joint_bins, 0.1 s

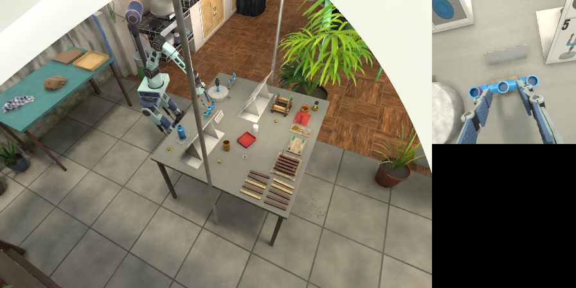R joints 25 26 13 117 -18 19 17, 532 -128 143, 32 -8 -94, -26 -97 0, 53. Torso joints 361. Base. Camera 993 -1713 1638, -16 60 -79, 98 17 -7

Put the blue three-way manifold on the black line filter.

124 133 124 127 126 124 130 98 128 128 128 128
